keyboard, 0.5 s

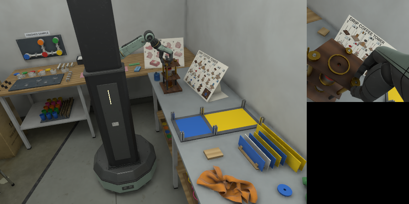R 59 622 1510, 0 100 1, 98 0 19, 10, tips 17 35 149, 22 76 151, 9 54 84, -13 50 74. Base. Camera 885, -4 54 84, 100 7 0

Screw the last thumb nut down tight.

> z6 thumb -8 -13 2 index 5 13 2
